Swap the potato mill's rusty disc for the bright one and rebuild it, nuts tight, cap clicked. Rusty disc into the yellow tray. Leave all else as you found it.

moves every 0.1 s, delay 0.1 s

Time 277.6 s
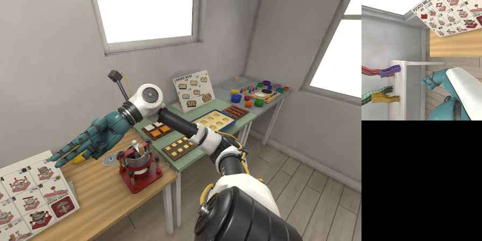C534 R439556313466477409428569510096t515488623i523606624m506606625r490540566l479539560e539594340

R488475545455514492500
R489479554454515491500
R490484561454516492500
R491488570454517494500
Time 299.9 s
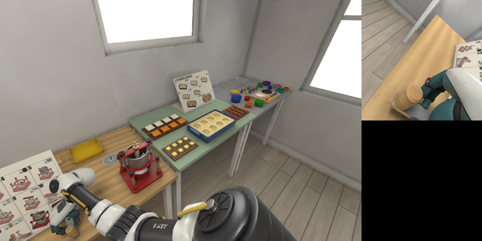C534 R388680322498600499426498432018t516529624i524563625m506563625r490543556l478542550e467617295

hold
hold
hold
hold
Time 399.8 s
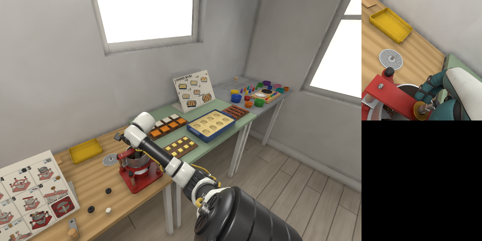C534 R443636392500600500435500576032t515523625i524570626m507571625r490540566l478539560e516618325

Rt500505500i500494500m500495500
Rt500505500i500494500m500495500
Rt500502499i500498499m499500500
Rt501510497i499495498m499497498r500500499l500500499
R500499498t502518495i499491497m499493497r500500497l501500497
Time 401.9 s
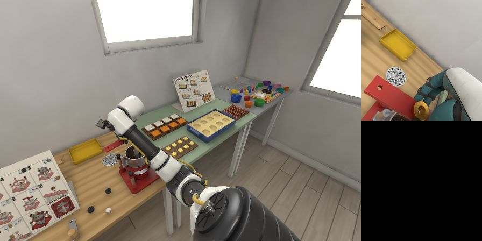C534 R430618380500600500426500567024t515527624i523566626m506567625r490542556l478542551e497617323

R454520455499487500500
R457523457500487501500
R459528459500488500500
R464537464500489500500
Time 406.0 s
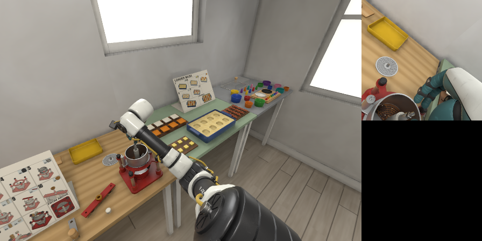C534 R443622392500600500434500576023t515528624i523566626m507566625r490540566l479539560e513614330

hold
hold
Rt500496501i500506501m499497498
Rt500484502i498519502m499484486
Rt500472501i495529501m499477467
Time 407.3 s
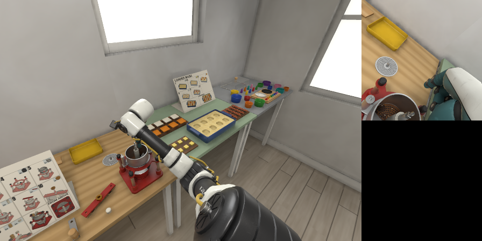C534 R443622392500600500435500576064t515492624i515600626m506543575r490540566l479539560e513614330

R500505499t500512500i500492499
R500505499t500512500i500492499
R500505499t500513500i500490500
R500505498t500512500i500488500
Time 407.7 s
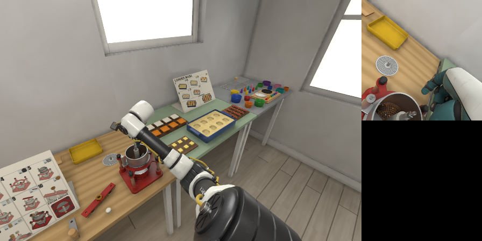C534 R443624392500600500435500576044t515506624i515588625m506544575r490540566l479539560e514614329

R500505498t500510500i500488500
R500504498t500509500i500488500
R500504499t500508500i500493500
R500505499t500504500i500494500
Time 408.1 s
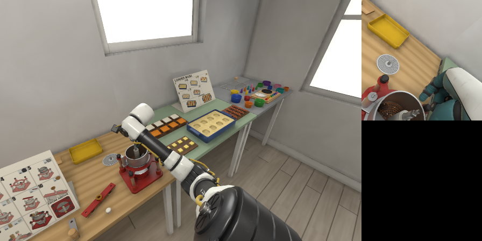C534 R443627392500600500435500576021t515521625i515571626m506543574r490540566l479539560e514615328

R500505499t500503500i500496500
R500505498i500497499
R500505498t500507498i500493498m500500498r500500499l500500499
R500505499t500503499i500497499m500500499r500499500l501500500
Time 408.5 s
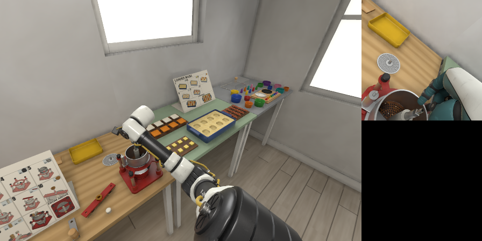C534 R443629392500600500435500576015t515525625i516567625m506543574r490540566l479539560e514616327

R500505499t501506499i501494499m500500499r500500499l500500499
R500504499t501509498i501490498m500500497r500500497l500500497
R501505498t501511497i501489497l501500497
R501504498t499500502i499501502m500500502r500500502l500500501
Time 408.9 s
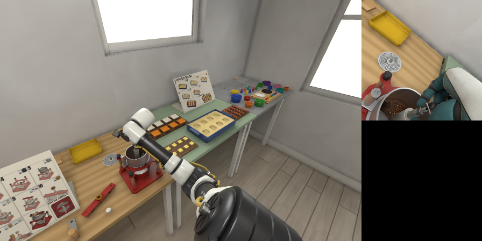C534 R443632392500600500435500576001t516534623i516558623m506543571r490540564l478539557e515617326

R500503498t499498501i499503501m500500503r500500502
R500501499t500503499i500497499m500501500r500501500l500501500
Rt501513496i502487496m500500497r500500497l501500497
Rt501511497i502490497r500500497l501501497
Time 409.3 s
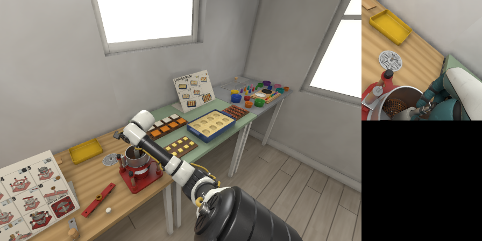C534 R443634392500600500435500576002t515534623i516558624m506544572r490541564l479540558e515618326

Rt500507498i501494498m500500497r500500497l501500498
Ri501494498m500500497r500500497l500500498
Rt501507498i501493498m500500497l500500498
Rt501508498m500500497r500501497l500500498
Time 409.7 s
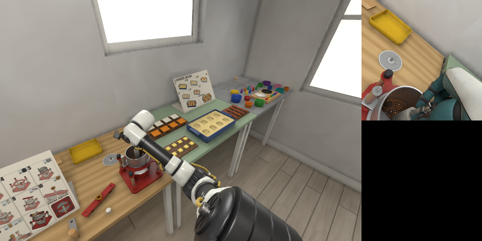C534 R443634392500600500435500576001t515535623i516558624m506544568r490540560l479540555e515618326

Rm500500497l500501498
Ri501492497m500500497r500501497l500501498
Rt501509497i501491497l500501498
R500493499t501510497m500501498r500501498
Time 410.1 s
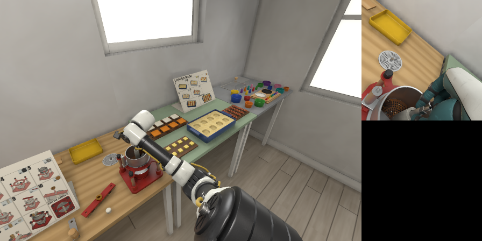C534 R443634392500600500435500576000t515535623i516558625m506544565r490541558l478541552e515618326

R500483499i501491497l500501499
R500472499i501490497r499502499
R500467498
R500466498t502511497i502489496
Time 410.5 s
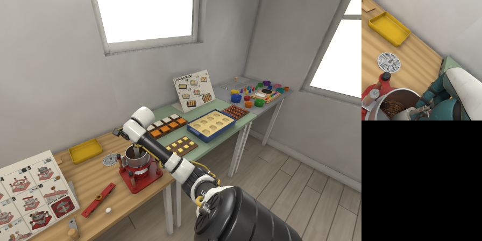C534 R443629392500600500435500576001t515535623i516557625m506545563r490542556l478542551e515616328

R500465498t502512496i502488495
R500465499
R500465499t501513496i502488496
R496462497
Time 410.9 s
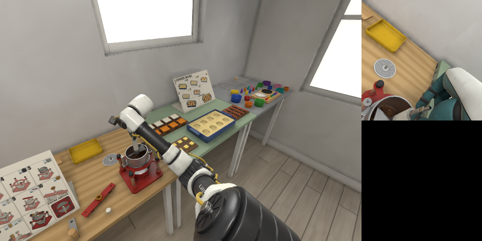C534 R443614392500600500435500576000t515535624i516557624m506545563r490543556l478542551e511610332

R489457494
R473465489500501500500
R453485482500502499500
R438504476500502499500
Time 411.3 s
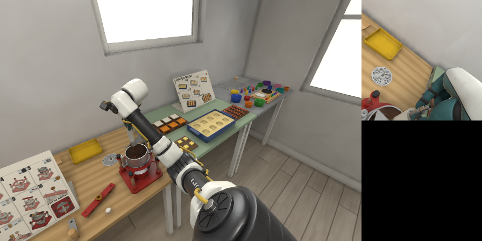C534 R436601390499600500435500576000t515536624i516557625m506545563r490543556l478542551e491606330

R433510474500502499500
R434511475501503500500
R437512476501503500500
R440520477501502500500
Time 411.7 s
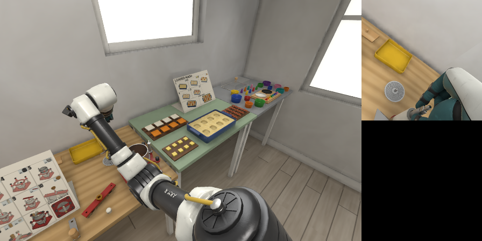C534 R414604382501600499438501578000t515536624i516557625m506545563r490543556l478542551e473605319

R445530479501502500500
R455544482
R467556486
R481565492501501500500
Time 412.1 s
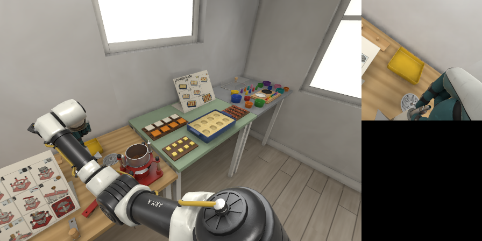C534 R390619373501600500440501580000t515536624i516557625m506545563r490543556l478542551e459603305

R492569496
R499568498
R502564499
R502553499
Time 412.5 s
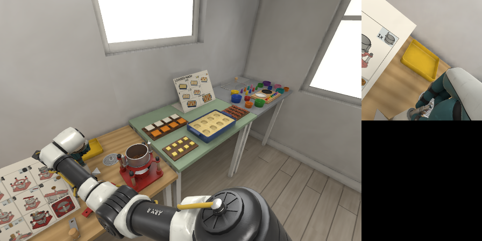C534 R386645372502600500440501580000t515536624i516557625m506545563r490543556l478542551e462608301

R502537500
R502520500
R502508499
hold
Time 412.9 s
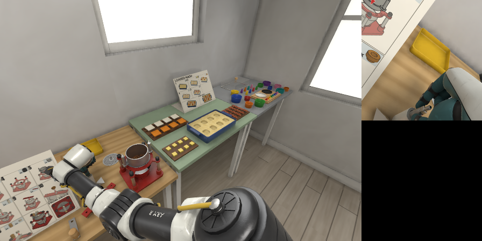C534 R387659372501600501440500580000t515536624i516557625m506545563r490543556l478542551e463609301

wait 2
Rt502509497i502490496
Rt501503499i501497499
R501500499t500499500i500501500
Rt500497500i499503500
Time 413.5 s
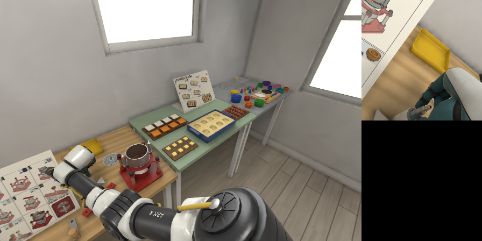C534 R386659372501600501440500580001t515535624i517558625m506545563r490543556l478542551e462610302

Rt500495500i499505500
R501497499t500493500i499507500m500500502r500498504l500498503
R501488498m500499507r500499504l500499503
R501478498m500499505r500498507l501498505
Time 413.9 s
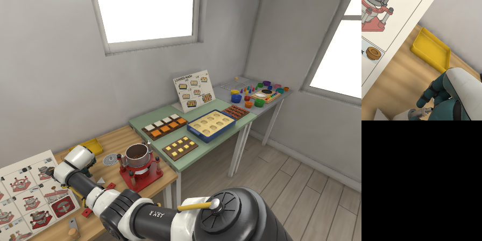C534 R387659372501600501440500580010t515529624i515564625m506544564r490542558l478541552e463610301

R500470498r500500504l501499502
R500467499m500499504r500500503l500500502
R501460499500499500500r500500502l500500502
R507455501m500500505r500499503l501499504
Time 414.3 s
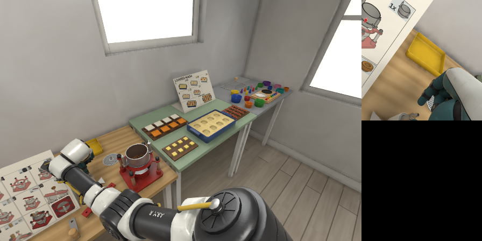C534 R387648372501600501440500580012t515527624i515566625m507543570r490541563l478540556e462609302

R526459507501499499500t500504500i500496500m500501502l501499503
R546469514502499497500t500502500i500498500m500501502
R559478519503498496500t500503499i500496499
R562481521503498496500t500498500i500501500
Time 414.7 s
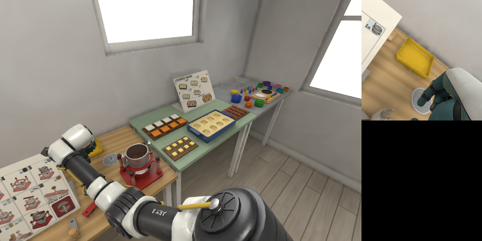C534 R399634376503600503439500579009t515529624i515564625m507543574r490540566l479539559e470613306

R563484520503498495500t500503499i500496499m500500499
R563484520503498495500t500509499i501491498m500500497r500500497l500500498
R562484520503498495500t501513497i502487496l501500497
R561486519503498496500m500500497r500500497
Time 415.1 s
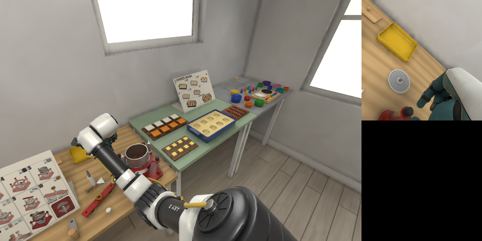C534 R423628385508599508437499577000t515535623i516557623m507543572r490540564l478539558e488619316

R551500516502498496500t499492502i498510503m499500502r500500502l500500502
R540516512501498497500i498512504r500500502l500500502
R522525506m500500502r500500502
R508524501t500497501m500500501r500500501l500500501
